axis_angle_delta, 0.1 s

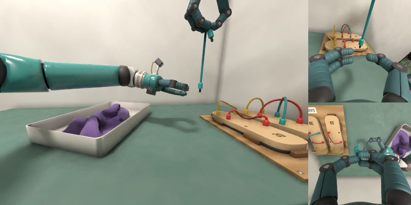R 510 -115 291, 0 0 -100, -21 98 0, 0, tips 0 -9 130, 12 4 131, -12 4 131. L 532 -84 132, -22 -95 -20, -96 18 19, 26, tips 0 23 129, 12 -21 131, -12 -21 130. Base. Camera 194 5 161, 98 5 -20, 6 -100 0

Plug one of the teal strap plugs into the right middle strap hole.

right position: 0.1 -0.5 -0.1; rotation: 0.00 0.00 1.00 20.5; thumb: 0.0 0.8 -0.5; index: 0.0 -0.6 -0.4; middle: 0.0 -0.5 -0.3
left position: 0.0 0.0 0.0; rotation: 0.37 0.90 0.21 0.1; thumb: 0.0 0.0 0.0; index: 0.0 0.0 0.0; middle: 0.0 0.0 0.0
base: 0.0 0.0 0.0
